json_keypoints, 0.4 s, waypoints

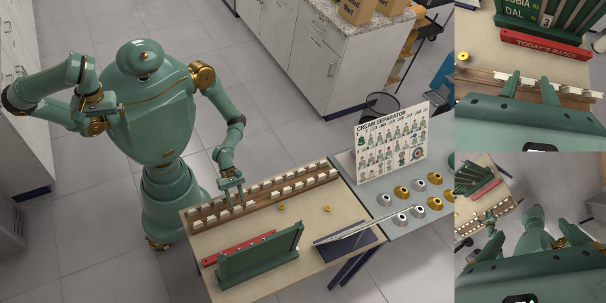R 338 -221 633, 5 -1 -100, -43 -90 -2, 110. L 502 138 102, 70 -12 -70, -17 -98 0, 43. Base. Camera 1068 -273 1364, -51 33 -79, 54 84 0
{"right": {"points": [331.3, -220.1, 752.9, 365.3, -162.2, 634.1, 309.9, -279.8, 632.0]}, "left": {"points": [417.7, 152.4, 185.9, 496.7, 106.9, 101.9, 507.6, 168.5, 102.0]}, "base": [0.0, 0.0, 0.000]}

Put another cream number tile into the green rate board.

{"right": {"points": [332.0, -220.3, 752.7, 366.0, -162.4, 633.9, 310.6, -280.0, 631.9]}, "left": {"points": [407.2, 155.6, 173.9, 485.9, 110.3, 89.4, 496.7, 172.0, 89.6]}, "base": [0.0, -0.2, 0.000]}
